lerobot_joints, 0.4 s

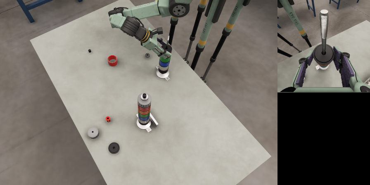R joints 39 70 -59 126 -47 102 -49, 437 176 227, -61 35 -71, 50 87 0, 57. Torso joints 614. Base. Camera 920 698 1117, -23 -39 -89, -84 54 -1
{"j1.pos": 38.8, "j2.pos": 70.1, "j3.pos": -58.9, "j4.pos": 126.4, "j5.pos": -47.1, "j6.pos": 101.8, "j7.pos": -49.4, "grip.pos": 47, "t1.pos": 613.7, "forward.pos": 0.0, "left.pos": 0.0, "turn_left.pos": 0.0}

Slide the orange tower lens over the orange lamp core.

{"j1.pos": 38.8, "j2.pos": 70.1, "j3.pos": -58.9, "j4.pos": 126.5, "j5.pos": -47.1, "j6.pos": 101.8, "j7.pos": -49.4, "grip.pos": 63, "t1.pos": 613.7, "forward.pos": -0.1, "left.pos": 0.2, "turn_left.pos": 0.0}
